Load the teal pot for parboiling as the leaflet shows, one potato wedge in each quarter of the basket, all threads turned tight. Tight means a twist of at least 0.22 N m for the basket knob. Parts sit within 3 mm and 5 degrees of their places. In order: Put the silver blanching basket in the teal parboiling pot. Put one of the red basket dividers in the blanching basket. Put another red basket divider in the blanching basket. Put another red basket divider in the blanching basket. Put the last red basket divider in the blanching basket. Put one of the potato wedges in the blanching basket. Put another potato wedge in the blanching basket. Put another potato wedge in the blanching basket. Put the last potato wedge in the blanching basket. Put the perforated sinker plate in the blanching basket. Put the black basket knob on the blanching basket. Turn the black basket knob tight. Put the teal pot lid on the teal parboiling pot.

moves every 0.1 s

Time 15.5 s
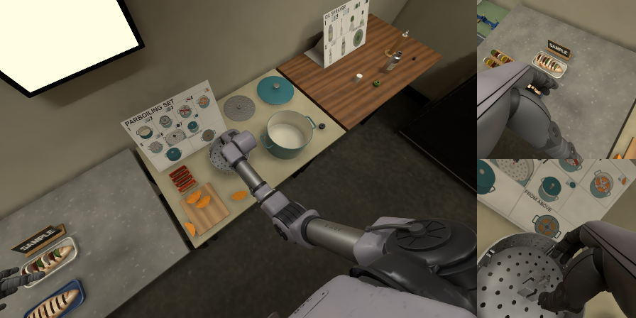C566 R488704356500600500446500584054t515513624i524583625m505582625r489540567l473537560e539646265 L383621234540586532590456506096t515512623i526395624m505394625r484394622l460398603e396554138 E465566

R500509500i500499500
R501516500r500500499l500501500
R501517500m500501500
R500515500
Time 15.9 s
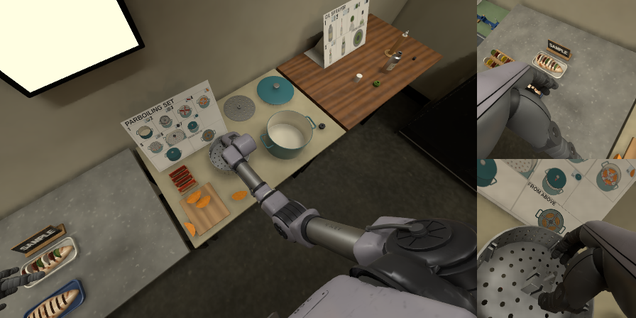C566 R488710356500600500446501584056t515512624i524582625m505582625r489540566l473538560e539646266 L383621234540586532590456506096t515512623i526395624m505394625r484394622l460398603e396554138 E465566

R500514500
R500513500
R500512500
R500512500
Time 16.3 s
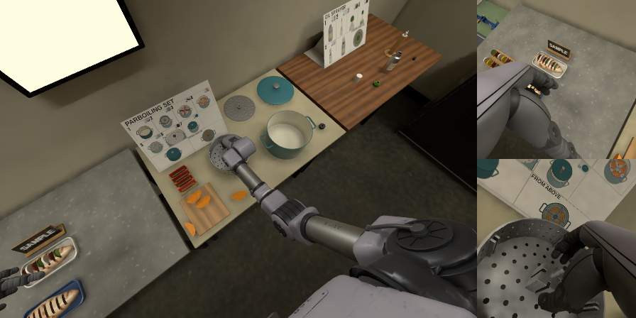C566 R488716356500600500446500584056t515511624i524582625m505583625r489540566l473538560e538645267 L382621234540586532590456506096t515512623i526395624m505394625r484394622l460398603e396554138 E465566

R500512500
R500511500
R500506500
R500502500
